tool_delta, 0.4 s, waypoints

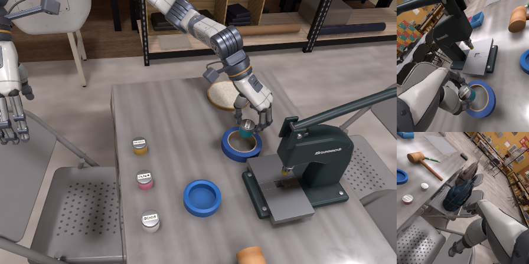R -307 410 408, 0 100 0, 24 0 -97, 96, tips 15 -12 123, 21 106 124, 4 106 125, -13 107 122, -28 104 102. L 168 541 541, -1 100 -1, -85 0 52, 30, tips 15 -23 124, 24 -69 125, 6 -68 125, -10 -42 56, -22 -41 51. Camera 628, 5 73 68, 100 -7 0

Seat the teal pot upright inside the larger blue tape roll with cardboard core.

R500500500 L504502556501499498485t502484496i499510498m500506498r500500500l501501501
